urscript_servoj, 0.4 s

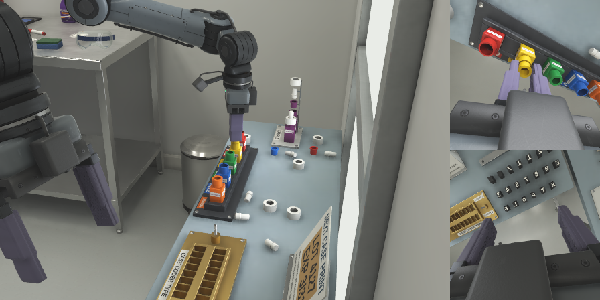R joints -19 -4 4 127 9 -87 -14, 380 -274 272, 34 0 -94, 0 -100 0, 94. L joints -23 -1 30 101 -50 -76 53, 235 372 95, 0 0 -100, 54 -84 0, 20. Torso joints 758. Base. Camera 713 -544 586, -43 78 -46, 87 49 1
servoj([-0.3364, -0.0645, 0.0749, 2.2140, 0.1502, -1.5239, -0.2484]) # right
rq_move(0) # right
servoj([-0.4081, -0.0149, 0.5240, 1.7705, -0.8695, -1.3248, 0.9317]) # left
rq_move(201) # left
set_torso([0.758])
set_base([0.000, 0.000, 0.0000])

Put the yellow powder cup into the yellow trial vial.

servoj([-0.3360, -0.0648, 0.0760, 2.2150, 0.1500, -1.5255, -0.2493]) # right
servoj([-0.4106, -0.0606, 0.5361, 1.7760, -0.7398, -1.3302, 1.0357]) # left
rq_move(175) # left
